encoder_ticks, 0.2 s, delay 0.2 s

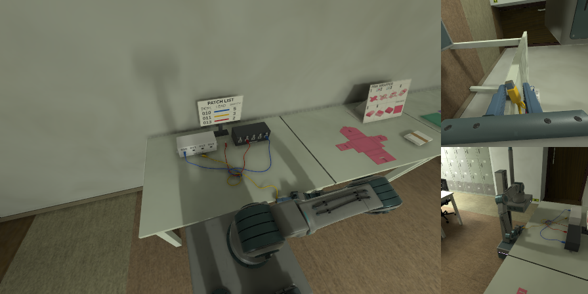R joints 94 82 16 89 11 86 106, 194 -263 6, 27 95 -17, 2 17 99, 28. Torso joints 554. Base. Camera -2 127 812, 63 -19 -76, -29 -96 0
3116,2981,2230,3066,2170,3021,3255,28,554,0,0,2048

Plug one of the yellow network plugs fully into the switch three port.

3115,2981,2229,3066,2171,3021,3257,0,554,0,0,2048
